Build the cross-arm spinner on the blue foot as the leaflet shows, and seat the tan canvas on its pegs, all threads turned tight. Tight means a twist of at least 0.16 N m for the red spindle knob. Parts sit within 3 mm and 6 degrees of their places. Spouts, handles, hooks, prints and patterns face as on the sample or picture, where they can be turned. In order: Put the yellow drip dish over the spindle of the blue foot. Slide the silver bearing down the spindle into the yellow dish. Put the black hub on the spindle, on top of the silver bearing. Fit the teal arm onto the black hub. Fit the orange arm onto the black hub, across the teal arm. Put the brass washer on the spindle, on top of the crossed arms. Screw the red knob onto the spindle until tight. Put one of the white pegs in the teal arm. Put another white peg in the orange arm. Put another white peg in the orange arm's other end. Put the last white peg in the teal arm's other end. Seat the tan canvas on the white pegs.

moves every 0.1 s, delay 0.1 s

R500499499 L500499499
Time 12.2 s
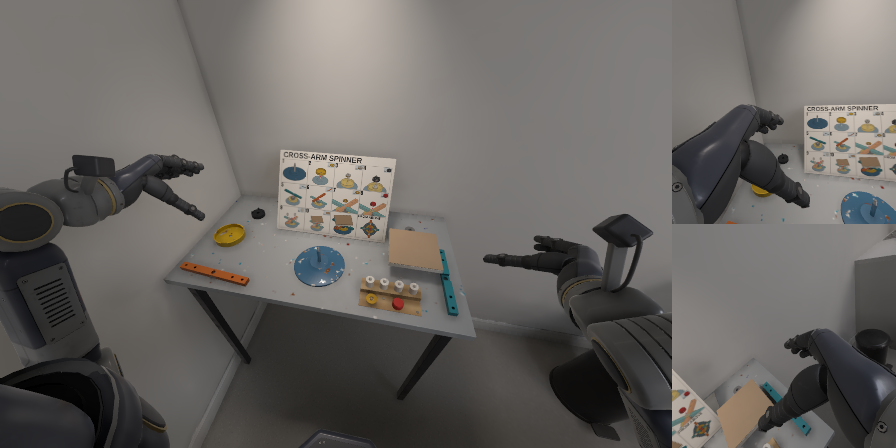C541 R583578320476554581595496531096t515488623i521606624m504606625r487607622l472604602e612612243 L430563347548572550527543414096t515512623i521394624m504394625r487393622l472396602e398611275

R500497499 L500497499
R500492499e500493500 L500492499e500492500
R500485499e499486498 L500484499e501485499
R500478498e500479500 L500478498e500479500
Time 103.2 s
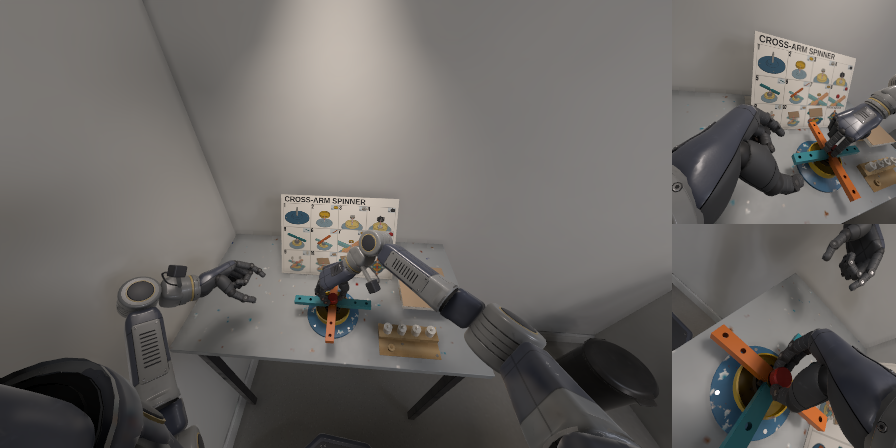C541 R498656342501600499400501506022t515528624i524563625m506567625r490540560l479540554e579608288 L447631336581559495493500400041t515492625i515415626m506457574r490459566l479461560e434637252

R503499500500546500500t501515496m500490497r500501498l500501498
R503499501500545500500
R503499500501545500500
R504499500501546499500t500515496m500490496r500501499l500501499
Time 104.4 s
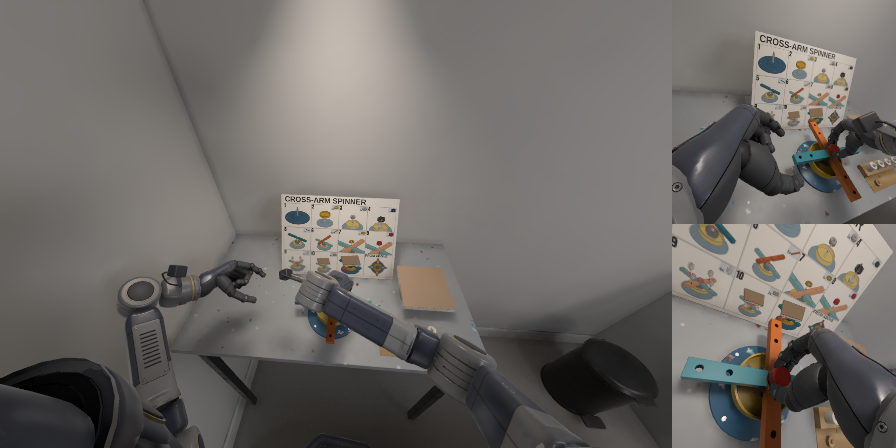C541 R498655343499600501558500581022t517528624i524563626m507567625r490542556l478542551e551616285 L448631336581559495493500400041t515492625i515415626m506457574r490459566l479461560e435637251

R505498496499543499500e460483508
R504498495499532499500t498516495i499492497m499493497r500501500
R504498495499517499500t499508498i499496499m500497499
R504499495499502499500t499500500i500501500m500501500r500499500
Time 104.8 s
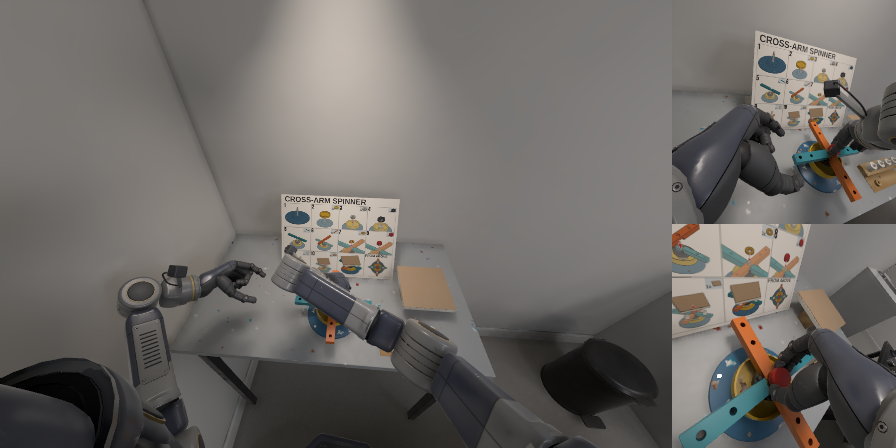C541 R499656343499600501592501539023t517527625i524563625m506566625r490543556l478542551e538611287 L448631336581559495493500400041t515492625i515415626m506457574r490459566l479461560e435637251

R504499495499483499500t500499500i500502500m500502500r500499500
R503499496500464499500t499498500i500503500m500503500
R503499497500454500500t499497500i499503500m500504500e543516493
R502500498500451499500t498496499i499507499m500504500r500499502l501499502
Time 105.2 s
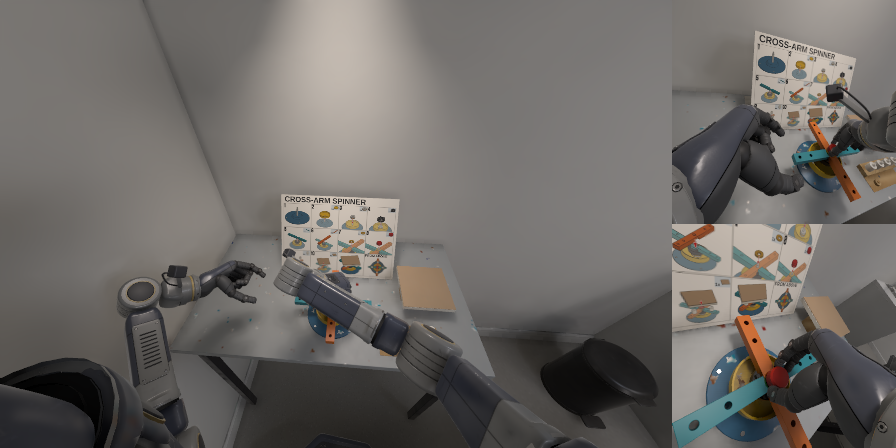C541 R499655343499600501573500568029t517524625i525567626m507569625r490542556l478542551e550616286 L447631336581559495493500400041t515492625i515415626m506457574r490459566l479461560e435638252

R501500498500450499500t498498499i499506499m500502500r500499506l500499503
R500500498500451500500i500504500r500499506l500499504e543508487
R500500498500451500500t499501500i500501500r500499503l501497504
R501499498500451500500i500499500r500500502l501498504
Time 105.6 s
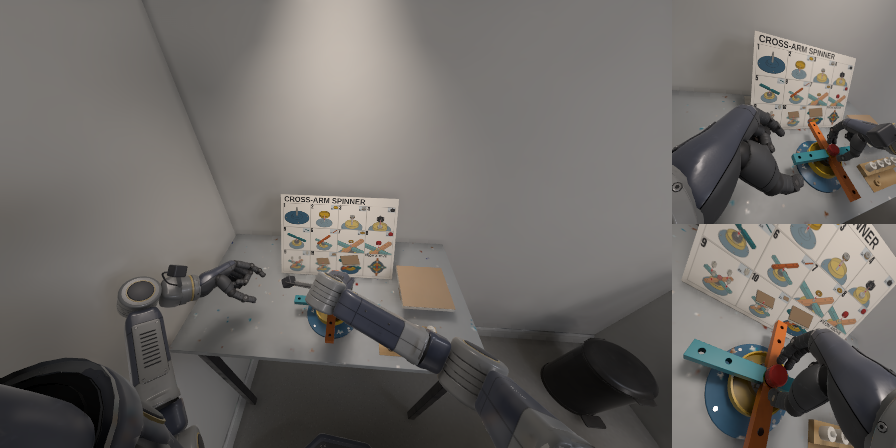C541 R499656342500600500507500600036t515521624i524573625m507571625r490541561l478541555e569620280 L447631336581559495493500400041t515492625i515415626m506457574r490459566l479461560e434637252

R501499499499451501500r500500502l501499504e534492496
R501499500499451501500r500500502
R501500500500453500500r500500502
R501500499500454501500r500500502l500500501
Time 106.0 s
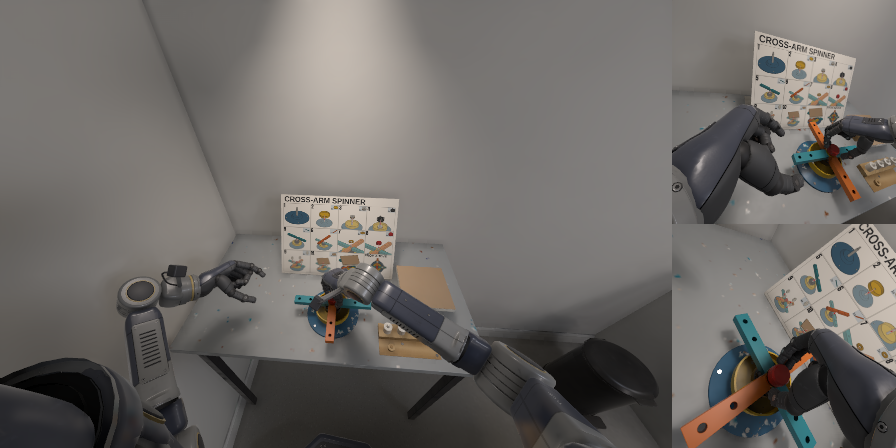C541 R498655342500600500437501578035t515522624i523572625m507572625r490540564l479539559e581615281 L447631336581559495493500400041t515492625i515415626m506457574r490459566l479461560e434637252

R501499499500455501500r500500502
R501499499500456501500
R501499499500455500500
R500499499500453500500
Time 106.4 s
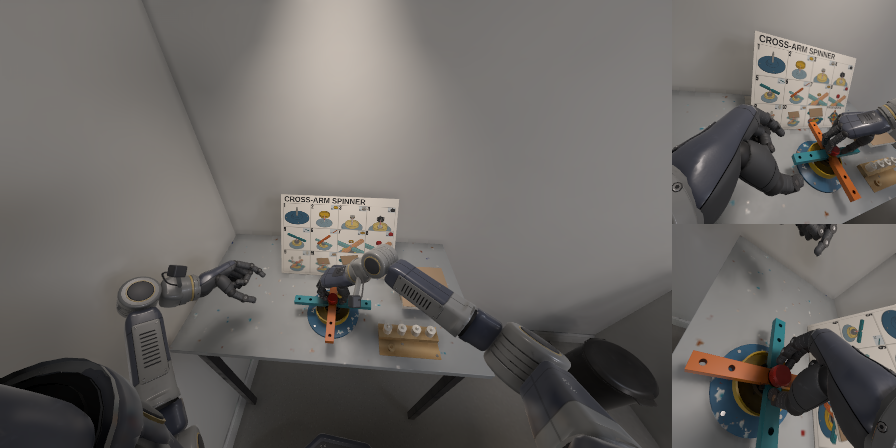C541 R499656342500600500402500521035t515522624i523572625m507572625r490540566l479539560e579607288 L447631336580559495493500400041t515492625i515415626m506457574r490459566l479461560e434637252

R499499499500451500500
R500499498500450501500
R500498499500454501500t500505500i500496500m499500500
R500498499500464500500m500501500
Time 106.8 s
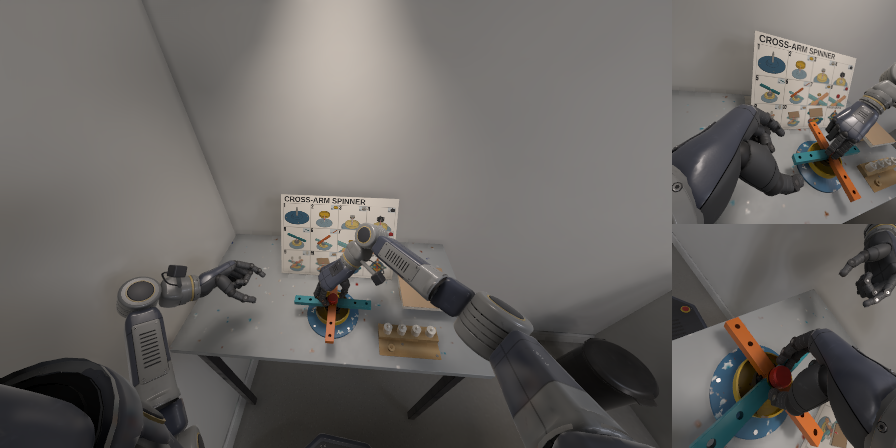C541 R499656342500600500414500450035t515522624i523572625m507572625r490540566l479539560e561597299 L447631336580559495493500400041t515492625i515415626m506457574r490459566l479461560e434637252

R501499498500476500500i500496500
R502500498500488500500t500499500i500496500
Ri500496500
Ri500496500
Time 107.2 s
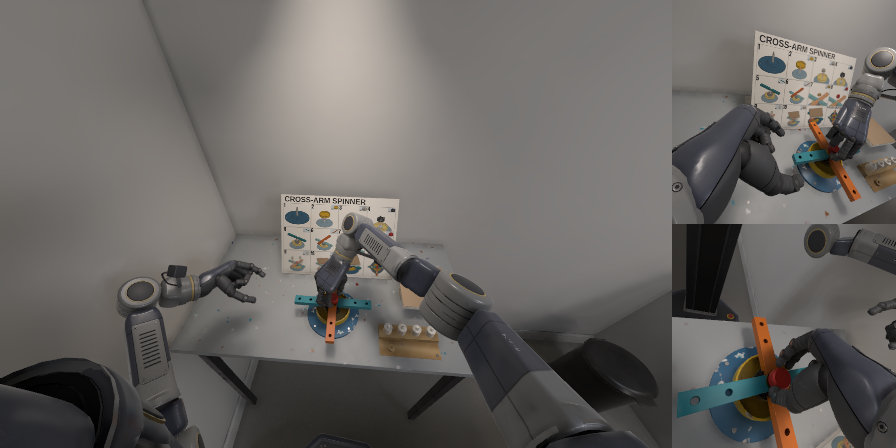C541 R499655342500600499433499426031t516524625i524566625m507573625r490540566l479539560e552592301 L447631336581559495493500400041t515492625i515415626m506457574r490459566l479461560e435637252

Ri500496500
Rt500505499i500499499m500498499
Rt500509498i499498499m500496499r500500497l500500498
R501500500l501500497
R501499500t500506499i499496499r500500497
